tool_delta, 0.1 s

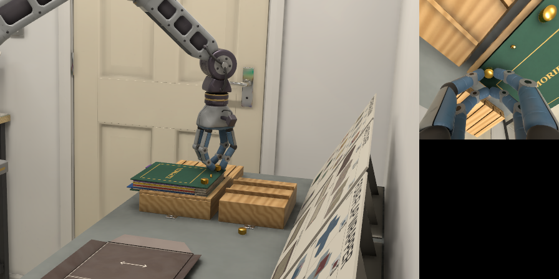R 26 392 1573, 0 100 0, -87 0 -49, 13, tips 18 -15 147, 18 15 147, -18 7 144, -18 -6 144. Camera 1304, 1 21 98, 100 -4 0

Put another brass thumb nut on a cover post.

R501502501500500485501t500500500i500500500m500501500r500499500
